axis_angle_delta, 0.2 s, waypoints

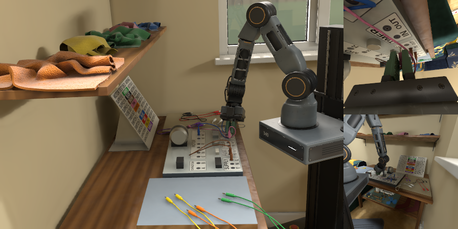R 290 -151 97, 39 40 -83, -72 70 1, 9. Base. Camera 1025 1191 676, -32 -90 -31, -93 35 -6

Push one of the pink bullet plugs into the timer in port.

position: 0.0 -0.1 -0.1; rotation: -0.96 0.11 -0.26 0.2; gripper: 0.0
base: 0.0 0.0 0.0
